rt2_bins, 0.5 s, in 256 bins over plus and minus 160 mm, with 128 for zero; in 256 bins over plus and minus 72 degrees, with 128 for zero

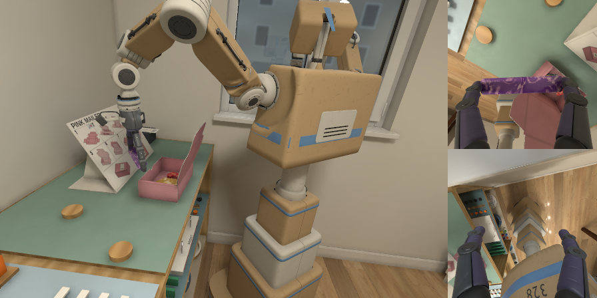R 291 -206 376, -3 3 -100, -76 -65 0, 126, tips 0 -75 146, 0 74 147. L 118 589 231, 1 -7 -100, 100 4 0, 126, tips 0 75 146, 0 -78 145. Base. Camera -545 705 530, 78 -50 -37, -51 -86 8

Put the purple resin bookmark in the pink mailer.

0 128 128 128 128 128 128 0 128 128 128 128 128 128 128 128 128 128 128 128 10 128 128 128 128 128 128 134 139 141
